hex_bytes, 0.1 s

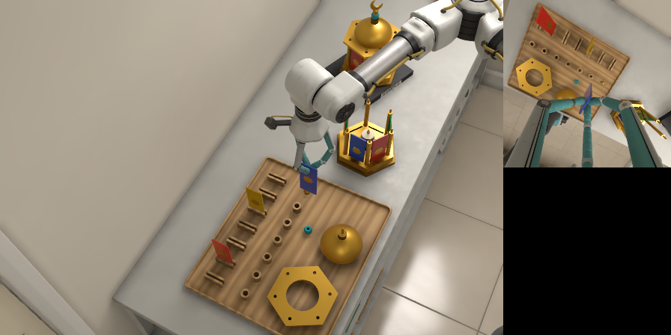R 38 1189 786, -1 100 -1, 51 1 86, 1, tips 0 -9 199, 4 4 199, -5 4 199. Base. Camera 2274, -7 83 55, 100 8 0

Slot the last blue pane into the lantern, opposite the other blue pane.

7A191D7C0800800800FF3800800800800800800800800800800800800
